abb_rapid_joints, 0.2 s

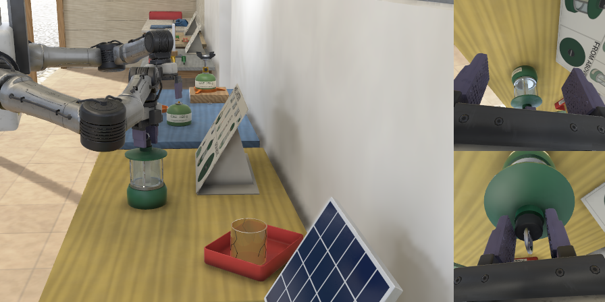R joints 75 49 -74 123 84 -99 119, 430 -203 187, 0 0 -100, 73 68 0, 40. L joints 83 27 -72 100 87 -97 131, 525 70 258, 4 -15 -99, 86 -49 11, 94. Torso joints 368. Base. Camera 231 -1813 643, 25 92 -29, 97 -26 1
T_ROB_R: MoveAbsJ [74.6,49.4,-74.2,123.0,83.8,-98.7,118.6], vmax, fine, tool0;
T_ROB_R: g_MoveTo 39.9;
T_ROB_L: MoveAbsJ [82.6,27.5,-71.5,99.7,86.7,-97.0,130.6], vmax, fine, tool0;
T_ROB_L: g_MoveTo 94.0;
Set_torso [368.3];
Set_base [0.0,0.0,0.0];

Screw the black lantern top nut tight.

T_ROB_R: MoveAbsJ [75.0,49.5,-74.6,123.0,83.9,-98.5,89.8], vmax, fine, tool0;
Set_base [0.0,0.1,0.0];
